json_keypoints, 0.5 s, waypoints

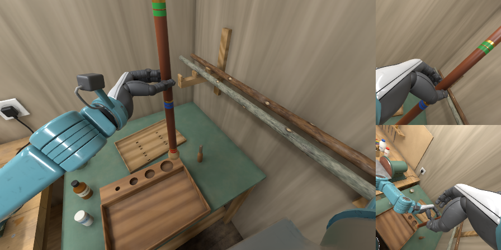R 294 -30 683, 1 1 -100, 93 36 1, 50, tips 15 15 124, 21 79 125, 4 79 126. L 449 -107 468, 14 -99 -8, -99 -14 0, 16, tips 16 -27 124, 22 -57 125, 5 -58 125. Base. Head -22 44. Camera 122 -31 638, 67 -27 -69, -38 -93 0
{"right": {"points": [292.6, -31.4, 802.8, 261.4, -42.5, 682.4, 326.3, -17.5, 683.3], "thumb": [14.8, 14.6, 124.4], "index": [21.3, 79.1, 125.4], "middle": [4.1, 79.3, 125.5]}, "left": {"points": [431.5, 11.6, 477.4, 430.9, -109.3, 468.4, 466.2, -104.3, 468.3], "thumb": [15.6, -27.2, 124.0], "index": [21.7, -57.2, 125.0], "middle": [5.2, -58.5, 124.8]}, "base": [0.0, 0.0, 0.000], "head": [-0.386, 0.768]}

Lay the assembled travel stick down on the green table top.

{"right": {"points": [293.2, -31.8, 802.2, 261.3, -42.7, 681.9, 326.3, -17.8, 682.5], "thumb": [14.9, 14.3, 124.4], "index": [21.2, 78.7, 125.3], "middle": [4.2, 78.6, 125.5]}, "left": {"points": [430.7, 11.8, 479.0, 438.4, -108.0, 468.7, 459.5, -104.7, 468.8], "thumb": [21.4, -66.2, 106.9], "index": [18.9, -32.4, 112.4], "middle": [5.0, -43.0, 116.4]}, "base": [1.1, -2.1, -0.019]}
